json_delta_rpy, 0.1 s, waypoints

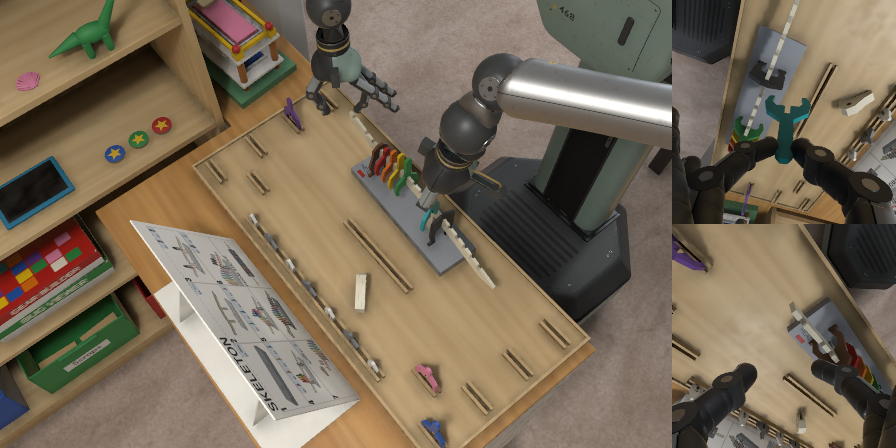R 501 -249 182, 5 15 -99, -79 61 5, 44, tips 0 -31 145, 23 99 133, 0 30 146, -23 102 129. L 520 39 251, 1 -17 -98, 96 27 -4, 8, tips 0 14 144, 23 -87 141, 0 -12 146, -23 -77 145. Base. Camera 971 438 1258, -25 -40 -88, -79 61 -5

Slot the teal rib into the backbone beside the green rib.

{"right": {"position": {"x": 13.4, "y": -58.6, "z": -6.6}, "rotation": {"roll": 1.8, "pitch": -2.1, "yaw": -22.3}, "thumb": {"thumb_x": 0.0, "thumb_y": -0.3, "thumb_z": -0.1}, "index": {"index_x": 0.0, "index_y": 4.6, "index_z": -4.5}, "middle": {"middle_x": 0.0, "middle_y": -0.2, "middle_z": -0.1}, "ring": {"ring_x": 0.0, "ring_y": -0.3, "ring_z": 0.4}}, "left": {"position": {"x": -30.5, "y": -72.6, "z": -14.5}, "rotation": {"roll": -0.4, "pitch": 0.2, "yaw": -15.9}, "grip": 0.00, "thumb": {"thumb_x": 0.0, "thumb_y": -12.2, "thumb_z": -4.7}, "index": {"index_x": 0.0, "index_y": -0.3, "index_z": -0.2}, "middle": {"middle_x": 0.0, "middle_y": 17.3, "middle_z": -7.7}, "ring": {"ring_x": 0.0, "ring_y": -0.1, "ring_z": -0.1}}, "base": {"forward": -0.2, "left": -0.4, "turn_left": 0.0}}
